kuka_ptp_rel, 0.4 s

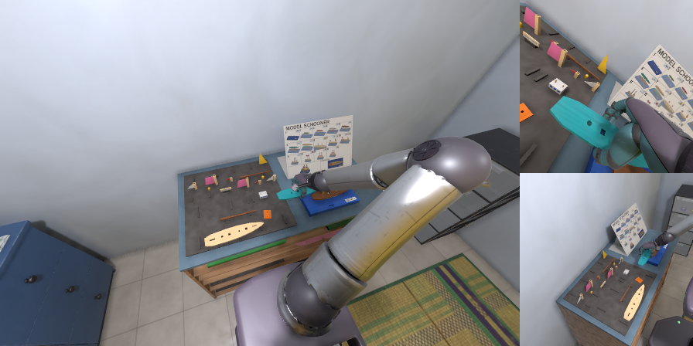R joints 71 45 43 118 30 -4 -76, 485 -193 107, 2 0 -100, 100 1 2, 50, tips 14 13 124, 24 78 125, 7 79 125, -10 43 56, -22 42 51. Torso joints 726. Base. Head -16 47. Camera 35 130 813, 64 -19 -74, -27 -96 0

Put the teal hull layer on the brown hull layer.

PTP_REL {A1 3.48, A2 0.79, A3 -6.29, A4 -11.17, A5 0.31, A6 14.57, A7 -5.98}
GRIP(35.4)
SET_thumb({thumb_x 0.0, thumb_y 0.9, thumb_z 0.0})
SET_index({index_x -0.3, index_y -1.0, index_z 0.0})
SET_middle({middle_x -0.8, middle_y -0.9, middle_z -0.9})
